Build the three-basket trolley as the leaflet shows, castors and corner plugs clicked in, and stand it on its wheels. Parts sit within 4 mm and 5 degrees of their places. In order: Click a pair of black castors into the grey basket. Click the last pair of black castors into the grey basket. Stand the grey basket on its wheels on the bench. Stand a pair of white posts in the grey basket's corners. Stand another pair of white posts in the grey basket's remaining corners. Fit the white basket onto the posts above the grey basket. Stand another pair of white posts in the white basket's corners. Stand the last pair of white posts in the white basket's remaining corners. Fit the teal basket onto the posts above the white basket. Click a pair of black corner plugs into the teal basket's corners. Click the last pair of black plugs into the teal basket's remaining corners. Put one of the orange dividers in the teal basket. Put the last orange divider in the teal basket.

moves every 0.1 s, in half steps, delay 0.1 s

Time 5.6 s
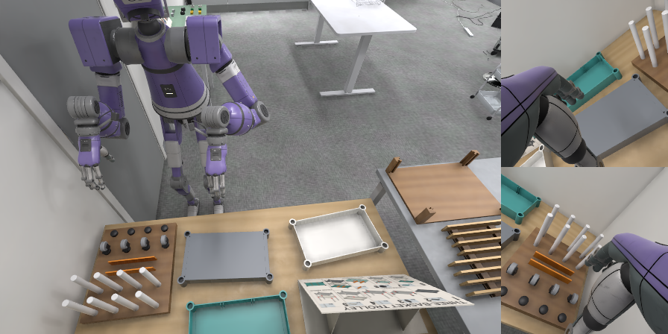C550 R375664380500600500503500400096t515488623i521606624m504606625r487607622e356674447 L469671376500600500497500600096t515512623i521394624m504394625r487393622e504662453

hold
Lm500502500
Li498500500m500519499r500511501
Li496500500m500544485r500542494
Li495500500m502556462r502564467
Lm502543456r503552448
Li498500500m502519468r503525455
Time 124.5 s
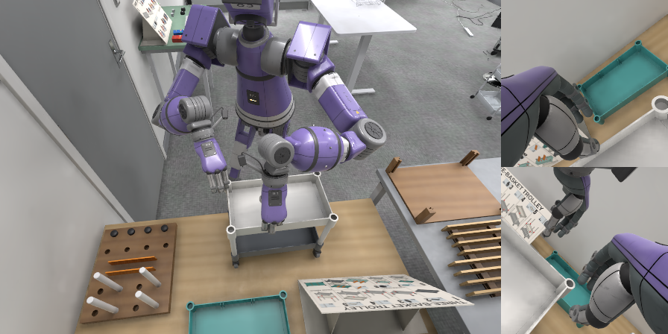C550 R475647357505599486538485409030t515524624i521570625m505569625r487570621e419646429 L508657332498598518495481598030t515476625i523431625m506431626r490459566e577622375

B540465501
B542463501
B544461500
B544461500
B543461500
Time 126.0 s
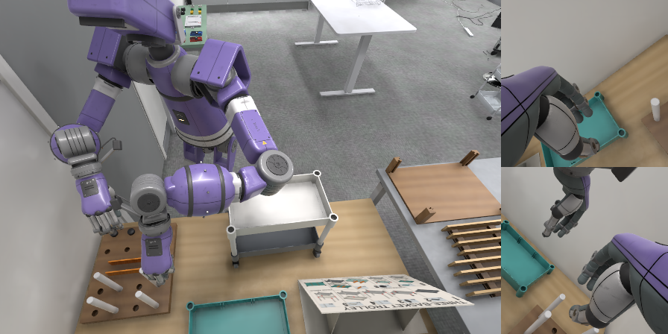C550 R409648326506599486538485409030t515524624i521570625m505569625r487570621e355646399 L443658302498598519495481598030t515476625i523431625m506431626r490459566e512622346

hold
hold
hold
hold
hold
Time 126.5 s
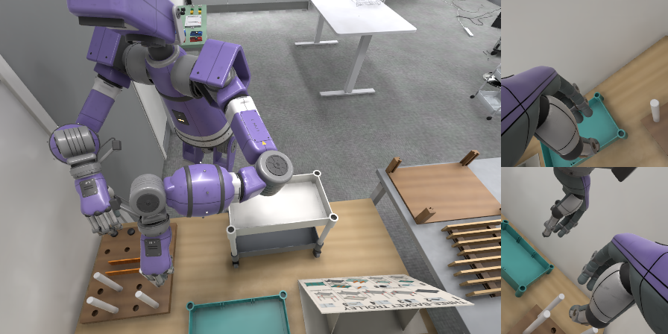C550 R409647326506599486538485409030t515524624i521570625m505569625r487570621e354646399 L443657302498598518495481598030t515476625i523431625m506431626r490459566e512622346

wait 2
Lt500501500i500498501m500501499
Lt500508501i499489502m500508494
Lt500521502i496476502m499522477
Lt501531500i496469499m500523462
Lt501528497i495475496m500515461
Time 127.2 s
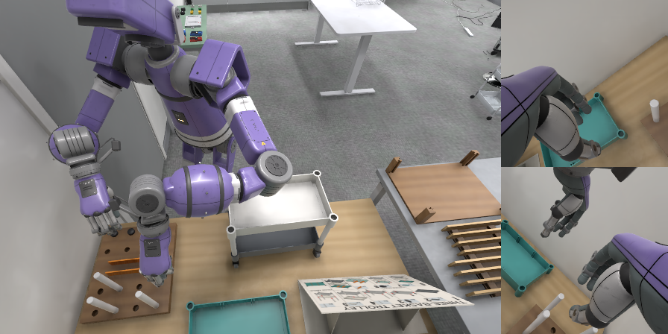C550 R409647326506599486538485409030t515524624i521570625m505569625r487570621e354646399 L443658302498598519495481598038t514484626i522420628m506441618r490459566e511622345

Li496486496m501506475
Li496495498
Lm500501494
Lm500499495
hold
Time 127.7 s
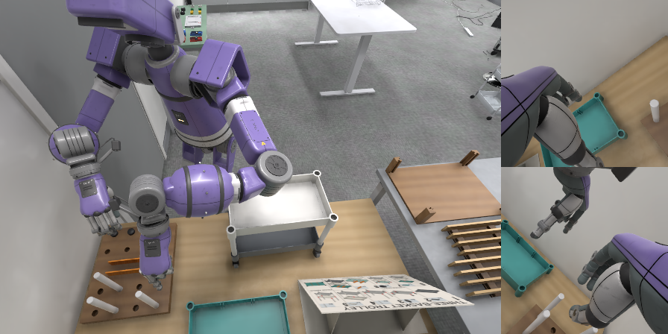C550 R409647326506599486538485409030t515524624i521570625m505569625r487570621e354646399 L443657302498598518495481598070t515511623i516395624m506457578r490459566e511622345

Rt500494501i499507502m500495497r500498499
Rt499483502i497520502m500483484r501484491
Rt500471500i495528500m501474464r502472473
Rt500470498i495528497m501483460r503473453
Rt501479497m501493468r502487457
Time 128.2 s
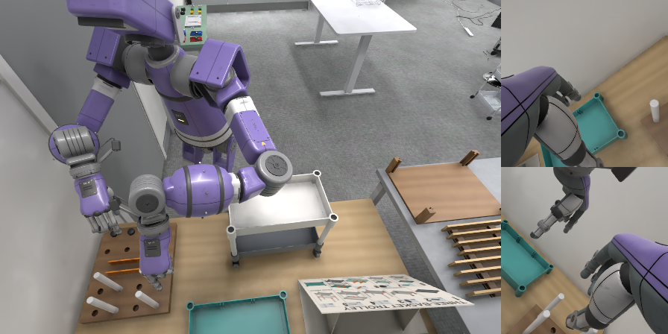C550 R409647326506599486538485409046t514509626i519588627m505551608r488553611e354646399 L443658302498598518495481598071t515512623i515394624m506456574r490459566e511622345

Rr501498473
Rm501499493r500500492
Rr500500497
hold
Rm500500499r500501498
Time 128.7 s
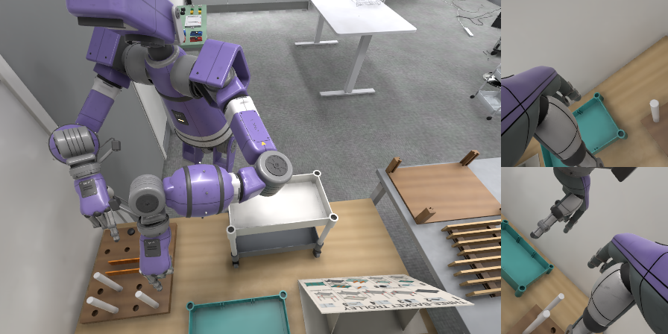C550 R409647326506599486538485409071t515488623i515605624m506544575r490540567e354646399 L443658302498598518495481598071t515512623i515394624m506456574r490459566e511622345

R493510495t500508501i500491501 L492508503498504500500t500492501i500503501
R471542482504498501500t500514501i500486501 L471534508494516501500t500486501i500509501
R449576467506496503500t500515501i500484501 L452560515492530501500t500485501i500511502
R436592461508496503500t500513500i500487500 L440572517490536501500t500487500i500512500
R438592458506496503500t500513500i500486500 L438570517490536503500t500487500i500513500
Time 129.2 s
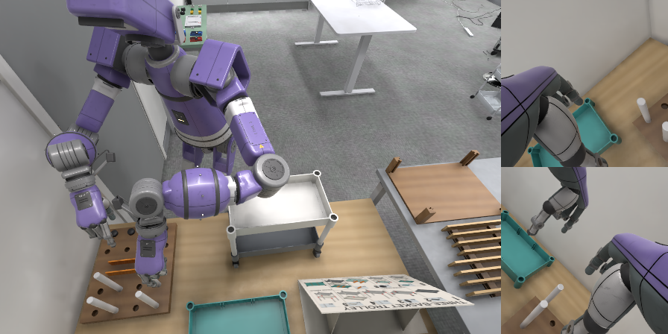C550 R402658322504599489540489409049t516502624i515590625m506544574r490540566e352647401 L437665304500599515509485599052t516498624i515404625m506456574r490459566e510625346

R440590460506496503500t500505500i500496500 L440570519490534503500t500492500i500511500
R440588462506496503500t500517499i501485499m500500498r500500498 L442570518488534504500t500492500i500512500
R438590460506496503500t500502500i500497500m500499500r500499500 L442572518488536504500t500493500i500506500
R440590460506496503500t499503500m500500501r500500501 L442572518488536504500t500501500i499500500e477528505
R440590460507496505500t499498500m500500501r500500501 L440572519490536503500t500498500i500502500
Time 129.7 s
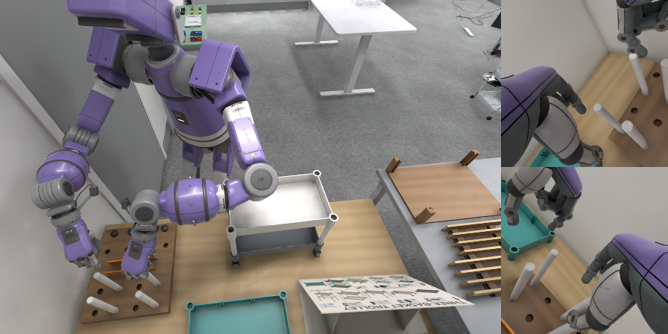C550 R387681312502600497543496410027t515517624i516575625m506543574r490540565e351649404 L421684308501600506539495592031t516484624i515421625m506456574r490459566e505634347

R447578465505498505500 L448562515490532503500t500487498i501517498m500500499r500500499
R469546478t500501500 L471538508494518501500t499501500i500501500m500501500r500501500
R489516493500500500500 Lt500501500i500499500m500500501
L500500500m500500501
hold
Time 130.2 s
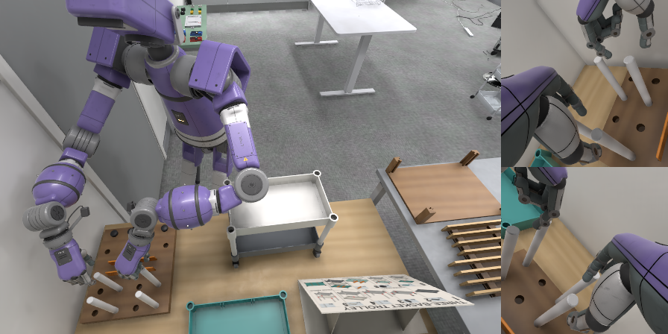C550 R378694306500600500545500411029t515516624i515578625m506544574r490540566e354648400 L413694310501600500555500584028t515483624i515423625m506457574r490460566e499639348

hold
R502528498t500501500 L500528500t500498500i500501500
R502552498t500505500i499496500 L500552500t500495500i500505500
R502556500 L500556500
R500536500t500505500i500496500 L498536498t500496500i500505500
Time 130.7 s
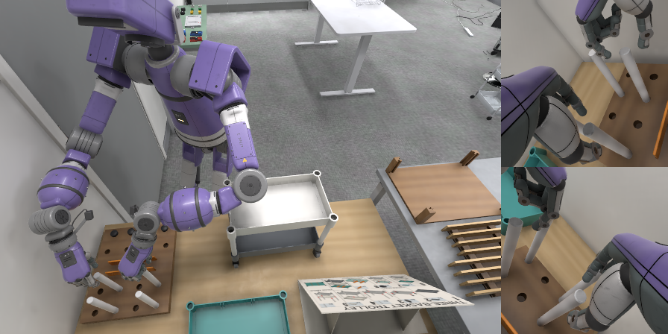C550 R378701306501600500545500411026t515519624i515576625m506544574r490540566e356649400 L413701310501600500555499584024t515481624i515425625m506456574r490460566e499642350

R500520500t500504500i500496500 L500520500t500496500i500504500
R502510500t500504500i500495500 Li500504500
Rt500504500 L500502500t499496500i499504500
Rt500504500i500496500 Lt499496500i499505500
Rt500504500i500496500 Lt500496500i500505500
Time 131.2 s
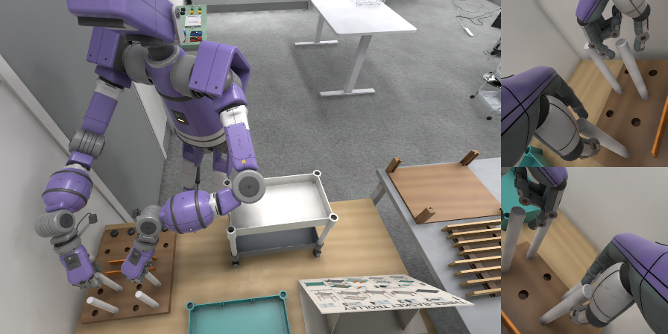C550 R378704306500600500545500411017t515525624i515570625m506544574r490540566e358650400 L412704310500600500555500584016t515475624i515431625m506456574r490460566e498644351

Rt500504500i500496500 Lt500496500i500505500
Rt500504500i500495500 Lt500496500i500505500
Rt500504500i500495500 Lt500496500i500505500
Rt500504500i500495500 Lt500496500i501506500
Rt500504500i501495500 Lt500496500i501506500
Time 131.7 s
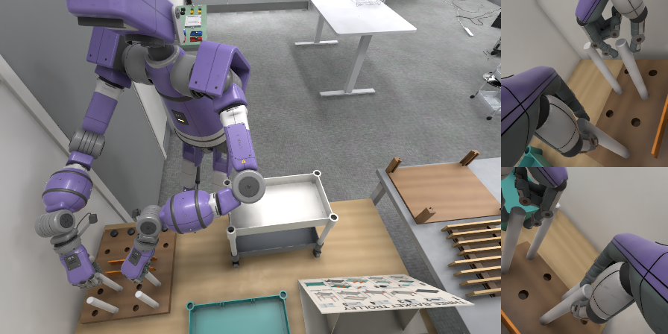C550 R378704306500600500545500411008t515530624i515564625m506544574r490540566e358650400 L412704310500600500555500584007t515470624i515438626m506456574r490460566e498644351

Rt500499500i501497500 Lt500495498i501506498
Rt500505498i501495498m500500499 Lt501489497i502511496m500500497r500500498
Rt501510497i501490497m500500497r500500497 Lt501484495i502515494r500500497
Rt501515495i501488495 Lt502484495m500500497
R500478500i502488496m500500497r500500497 L500478500t502483495i502515495m500500497r500500497
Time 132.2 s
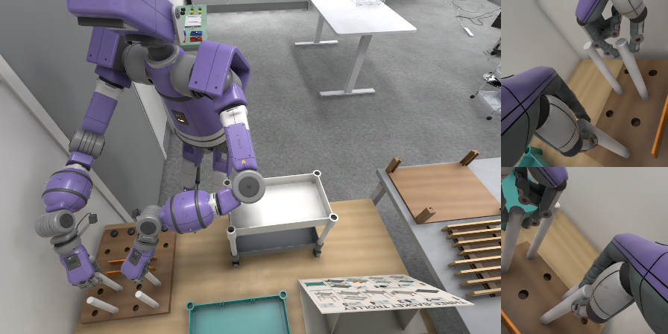C550 R378704306500600500545500411006t515532624i516561625m506544572r490540564e358650400 L412704310500600500555500584005t515469624i516441625m506456572r490460564e498644351

R500438500t501515496i502487496m500500497r500500497 L500438500m500500497r500500497
R498428500m500500497 L500428500m500500497e512468484
R498458500i502486495m500500497r500500497 L502458500t502484495m500500497r500500497
Rt502514495m500500497r500501497
Rm500500497 Li503516494m500500497r500499497
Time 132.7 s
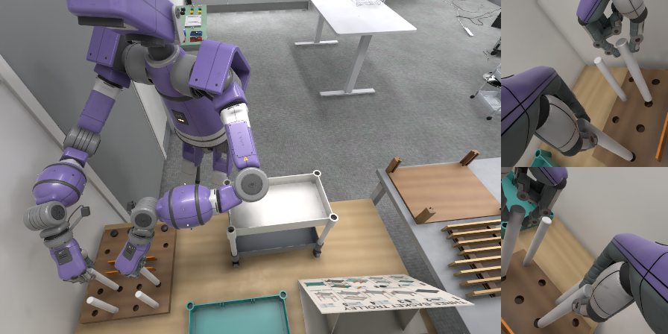C550 R378694306500600500545500411005t515533624i515561625m507544568r490540560e355648400 L413694310500600500555500584005t515468624i516440626m506456568r490460560e499639348

Rt502515495m500500497r500501497
Lm500500497
Rm500500497r500501498 Lm500500497r500499499
R502498500
hold
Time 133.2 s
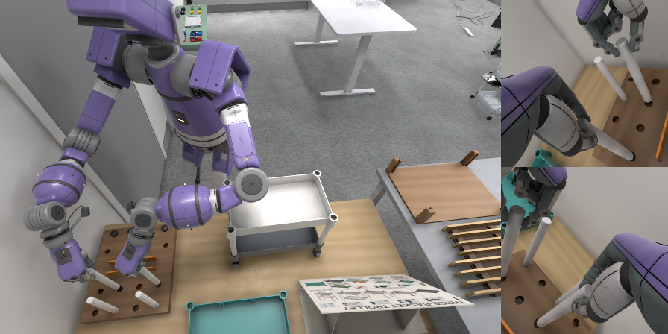C550 R378694306500600500545500411005t515533624i516561625m507544564r490542556e355648400 L413694310500600500555500584005t515468624i516440626m506456564r490459557e499639348

Lm500499499r500499499
hold
hold
B498500504
B495498516
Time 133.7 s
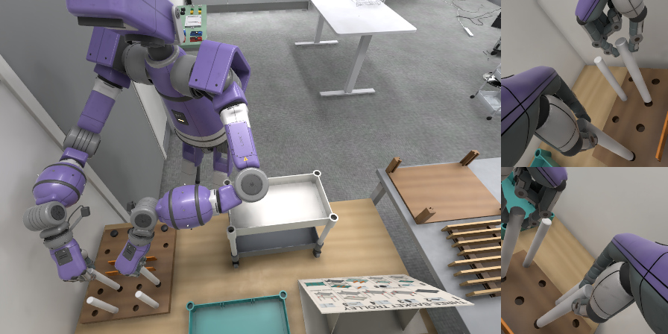C550 R378694306500600500545500411005t515533624i516561625m507544563r490542556e355648400 L413694310500600500555500584005t515468624i516440626m506455562r490457556e499639348

B489495534
B484493551
B479491563
B477490569
B477490570
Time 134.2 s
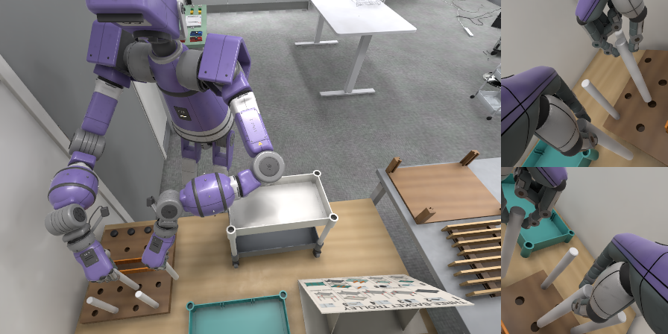C550 R400694306500600500558500419005t515533624i516561625m507544563r490542556e361648396 L433694316500600500541500591005t515468624i516440626m506455562r490457556e511639364

B480491565
R498500500 B484493553
B488495539
B494498519
hold
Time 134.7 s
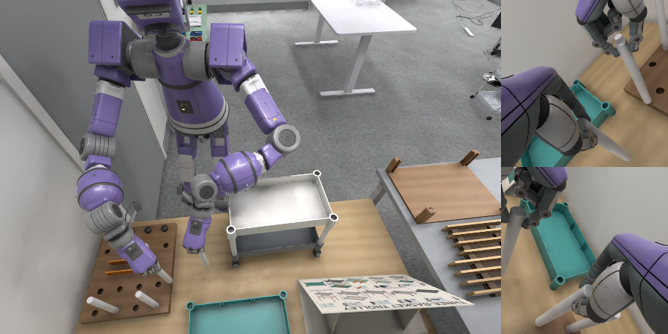C550 R425693311500600500573500431005t515533624i516561625m507544563r490542556e371648391 L456694327500600500523500597005t515468624i516440626m506455562r490457556e525639391

hold
hold
hold
hold
R497458503 L518458492t503484495i502515494r500499500
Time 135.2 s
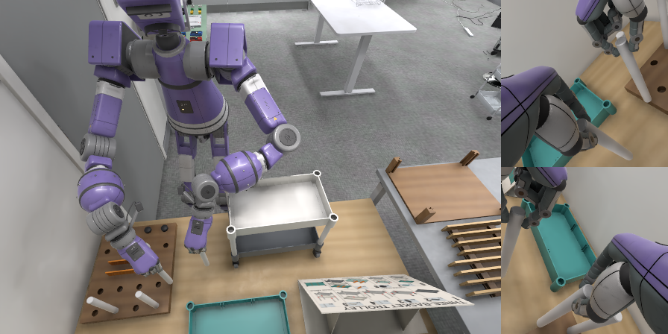C550 R426694311500600500573500431005t515533624i516561625m507544563r490542556e372648391 L457694327500600500523500597005t515468624i516440626m506455562r490457556e525639392

R495420505 L535418481
R494394507 L546394475
R494398509 L543398479
R494396509 L544396477
R494398507 L543398479e524446495
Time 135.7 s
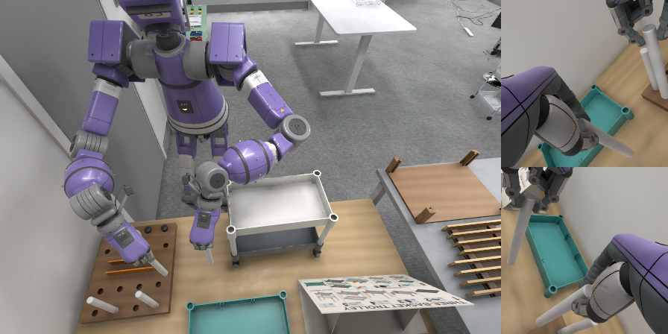C550 R425673313500600500573499431005t515533624i516561625m507544563r490542556e368643389 L466673322500600500523500597005t516468624i516440625m506455562r490457556e531631392

R494398507 L543398479e522446494
R494398507 L544398477e515448495
R494400509 L544400477
R494396509 L544396477
R494400509 L543400479
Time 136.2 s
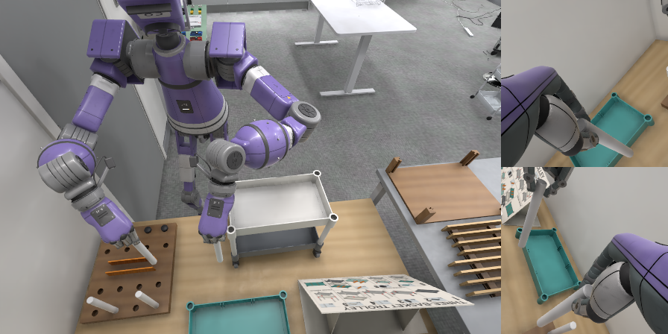C550 R423646315500600500573499431005t515533624i516561625m507544563r490542556e365633384 L477647316500600500523500597005t517469624i516440625m506455562r490457556e536617390

R494396507 L543396479
R494398507 L544396477
R494396507 L544396477
R494398509 L544398477
R496404509 L539404480
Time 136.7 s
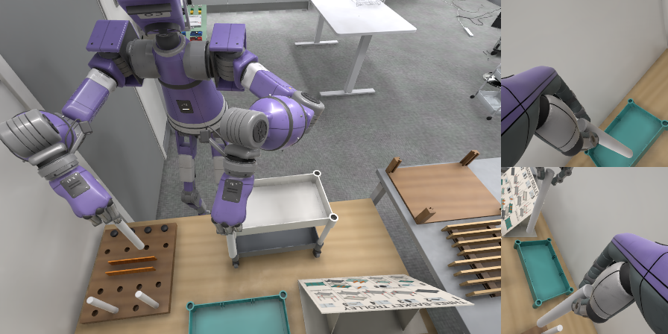C550 R422620317500600500573500431005t515533624i516561625m507544563r490542556e366618379 L488620310500600500523500597005t517469624i516440625m506455562r490457556e535606388

R497440505 L525440487
R500476502 L511474496
Le503494503
L498498500
Lt500484495
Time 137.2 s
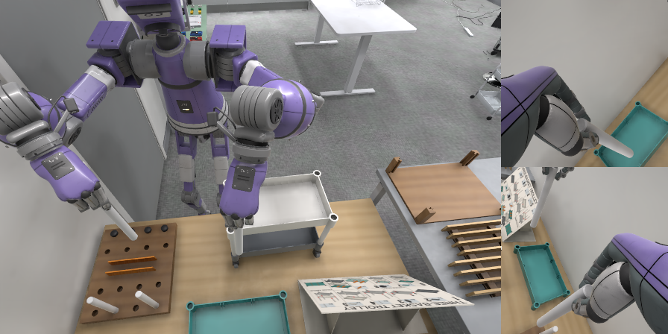C550 R421610318500600500573500431005t515533624i516561625m507544563r490542556e368610377 L493610308500600500523500597005t517469624i516441625m506455562r490457556e533600385

B500501501
B499504509
B498511525
B496518543
B494525557
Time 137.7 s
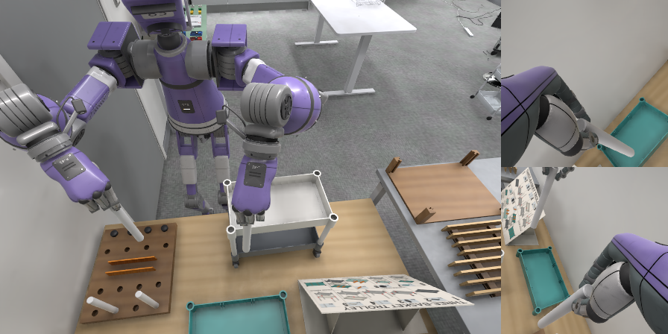C550 R429610318501600500576499435005t515533624i516561625m507544563r490542556e372610375 L501610311501600500518499598005t516468624i516440625m506455562r490457556e537599389

L508502502499500502500 B492529567
B492530569
B492529566
B493525558
B495520546
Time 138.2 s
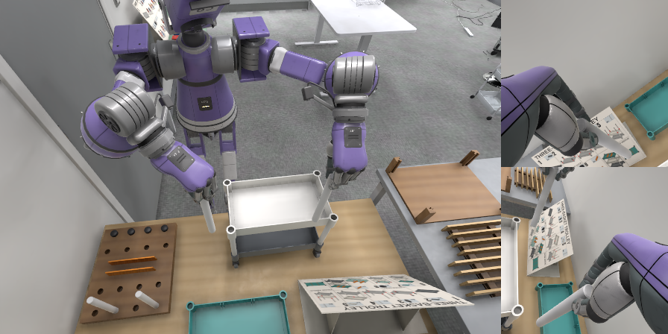C550 R477610324500600500589500454005t515533624i516561625m507544563r490542556e407610366 L549610334500600500495500600005t516468624i516440625m506455562r490457556e564600417

B497512530
hold
R493500496
hold
hold
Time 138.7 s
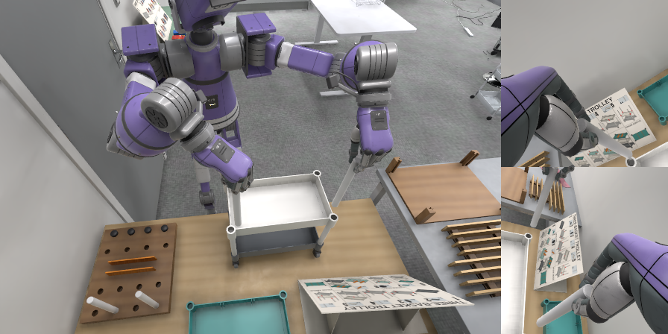C550 R490610328500600500592500460005t515533624i516561625m507544563r490542556e421610365 L561610343500600500488500599005t516468624i516440625m506455562r490457556e573600430

hold
hold
hold
hold
R484530511 L509530501
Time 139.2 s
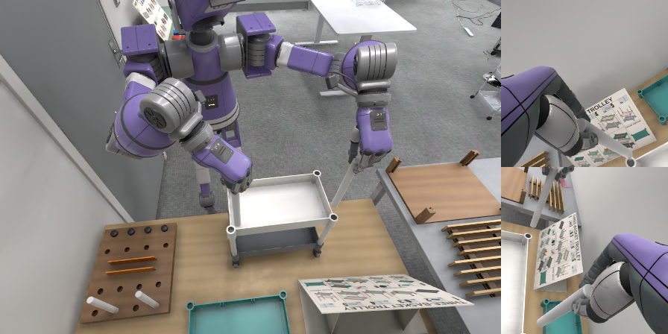C550 R491610328500600500592500460005t515533624i516561625m507544563r490542556e421610365 L561610343500600500488500599005t516468624i516440625m506455562r490457556e573600430

R470562521t503515495m500501500r500501499 L521562501
R465584523 L523584500
R471574520 L517574499
R483548513 L510548499
R492520505 L504518500
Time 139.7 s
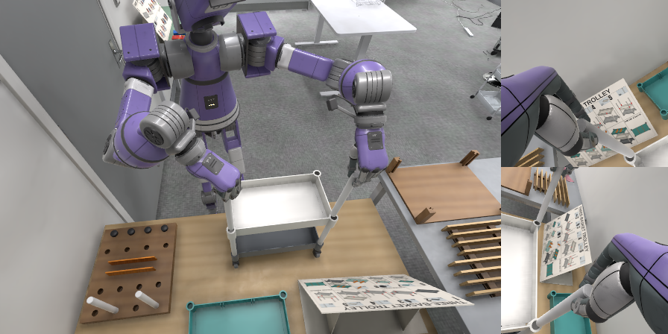C550 R484625332500600500592500460005t517533624i516561625m507545563r490543555e412623367 L565626343500600500488500599005t516468624i516440625m506455562r490457556e575606434

hold
hold
hold
hold
L500500500
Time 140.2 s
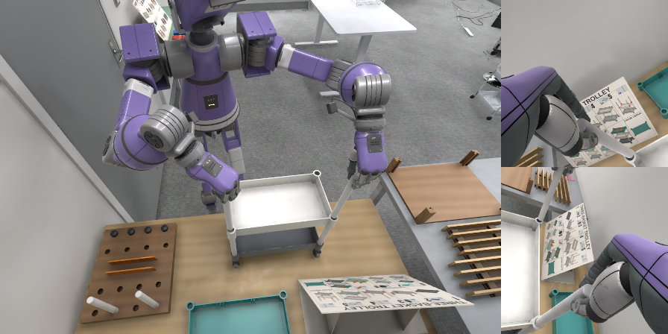C550 R484626333500600500592500460005t517533624i516561625m507545563r490543555e411624368 L566626343500600500488500599005t516468624i516440625m506455562r490457556e575607435

R502504501 L499504502
R503508499 L499510502
R503512499t500515495 L499512502
R503512499 L500512500
R500510500 L500510500
